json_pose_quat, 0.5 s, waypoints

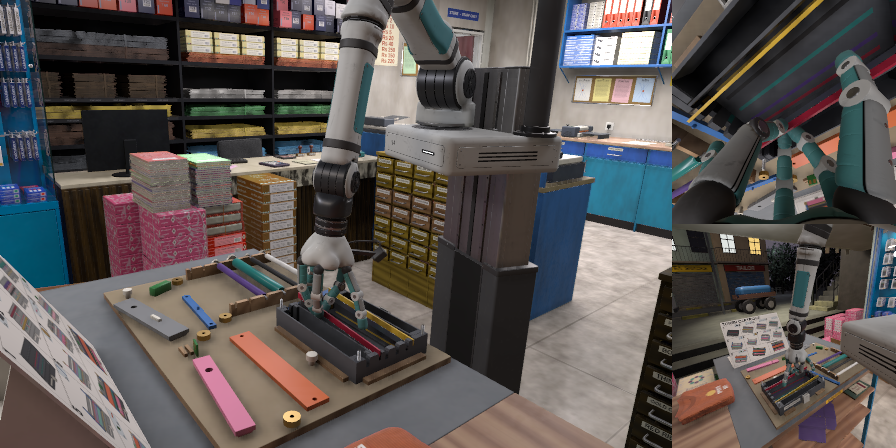R 437 250 69, 10 2 -99, 94 33 10, 1, tips 0 -5 146, 89 -29 145, 7 9 148, -5 8 148, -89 -29 145. Base. Camera 689 1080 485, -30 -91 -27, -95 31 2
{"arm": {"position": [0.437, 0.250, 0.069], "rotation": [0.036, 0.579, 0.814, 0.039], "gripper": 0.001, "thumb": [0.000, -0.005, 0.146], "index": [0.089, -0.029, 0.145], "middle": [0.007, 0.009, 0.148], "ring": [-0.005, 0.008, 0.148], "little": [-0.089, -0.029, 0.145]}, "base": [0.000, 0.000, 0.000]}

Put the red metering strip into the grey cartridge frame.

{"arm": {"position": [0.438, 0.250, 0.067], "rotation": [0.036, 0.579, 0.814, 0.040], "gripper": 0.000, "thumb": [0.002, 0.008, 0.138], "index": [0.089, -0.029, 0.146], "middle": [-0.001, -0.001, 0.141], "ring": [0.005, -0.006, 0.137]}}
